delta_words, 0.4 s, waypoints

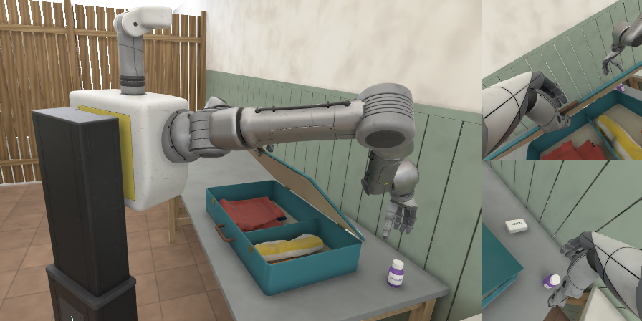R 509 494 887, -11 99 -5, 77 11 63, 95, tips 9 -5 134, 25 106 135, 7 107 136, -12 107 132. L 102 311 1109, 40 91 -5, -89 37 -27, 27, tips 15 -29 134, 25 -72 135, 7 -72 135, -11 -72 132. Base. Camera 685, 1 30 95, 100 -5 0

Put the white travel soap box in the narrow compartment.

R right 8 down 7 away 75 cw 10 tipleft 1 close 1t500500500m500500500r500500500 L left 41 down 54 near 18 tipnear 3 cw 10 tipright 13 close 1t500499499i500500500m500500500r500500500 B500500500
